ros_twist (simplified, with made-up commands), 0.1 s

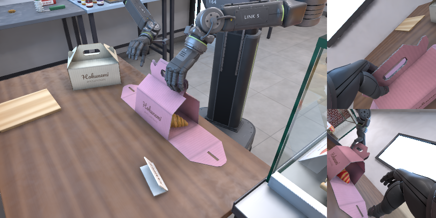R 506 -191 100, 68 20 -71, 68 20 71, 66, tips 13 0 104, 18 78 105, 3 79 105, -11 79 103, -23 79 90. L 656 76 149, 0 0 -100, -93 36 0, 11, tips 13 -26 104, 18 -53 105, 3 -47 106, -11 -48 102, -23 -46 91. Base. Camera 1209 402 539, -66 -45 -60, -56 83 -1

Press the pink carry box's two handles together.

right_twist: {linear: {x: 0.000, y: 0.000, z: 0.000}, angular: {x: 0.00, y: 0.00, z: 0.00}}
right_gripper: {position: 0.066}
right_thumb: {thumb_x: 0.000, thumb_y: 0.000, thumb_z: 0.000}
right_index: {index_x: 0.000, index_y: 0.000, index_z: 0.000}
right_middle: {middle_x: 0.000, middle_y: 0.000, middle_z: 0.000}
right_ring: {ring_x: 0.000, ring_y: 0.000, ring_z: 0.000}
right_little: {little_x: 0.000, little_y: 0.000, little_z: 0.000}
left_twist: {linear: {x: 0.000, y: 0.000, z: 0.000}, angular: {x: 0.00, y: 0.00, z: 0.00}}
left_gripper: {position: 0.000}
left_thumb: {thumb_x: 0.006, thumb_y: -0.045, thumb_z: -0.025}
left_index: {index_x: -0.005, index_y: 0.028, index_z: -0.016}
left_middle: {middle_x: -0.002, middle_y: 0.023, middle_z: -0.012}
left_ring: {ring_x: 0.000, ring_y: 0.000, ring_z: 0.000}
left_little: {little_x: 0.000, little_y: 0.000, little_z: 0.000}
cmd_vel: {linear: {x: 0.000, y: 0.000}, angular: {z: 0.00}}
